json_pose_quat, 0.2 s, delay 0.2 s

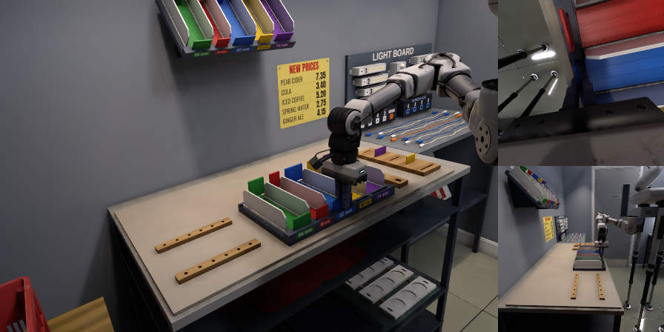R 542 137 57, 0 0 -100, 100 4 0, 8. Base. Camera -8 740 484, 81 -47 -36, -53 -84 -9
{"arm": {"position": [0.542, 0.137, 0.057], "rotation": [0.000, 0.695, 0.719, 0.002], "gripper": 0.008}, "base": [0.000, 0.000, 0.000]}

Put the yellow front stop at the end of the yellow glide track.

{"arm": {"position": [0.542, 0.136, 0.076], "rotation": [0.000, 0.694, 0.720, 0.002], "gripper": 0.020}}
